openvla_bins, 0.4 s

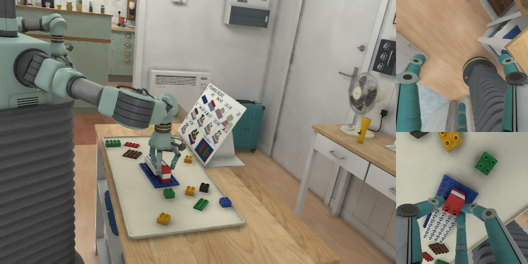R -138 131 1265, -10 92 38, -90 8 -43, 28, tips 0 -46 146, 9 3 146, -10 4 146. L -711 -304 1762, -12 93 35, 99 9 10, 142, tips 0 82 147, 71 -41 147, -71 -41 147. Base. Camera 648, 12 -93 -35

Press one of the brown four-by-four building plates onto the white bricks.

107 99 150 124 151 138 158 128 121 129 148 141 128 108 141 128 128 128 128 128 128 128 255 128 128 128 128 128 128 128 128 128 128 128 128
